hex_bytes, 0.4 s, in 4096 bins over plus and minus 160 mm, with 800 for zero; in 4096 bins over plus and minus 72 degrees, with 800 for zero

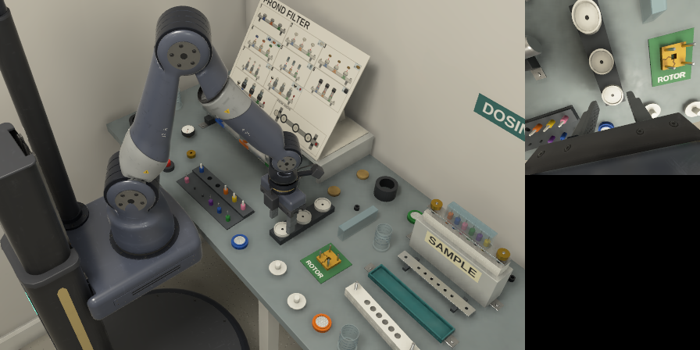R 42 1035 886, 0 100 -1, 61 0 -79, 52. Base. Camera 1892, 0 70 71, 100 1 0

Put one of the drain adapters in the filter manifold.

81980D8FD80080080085E800800800
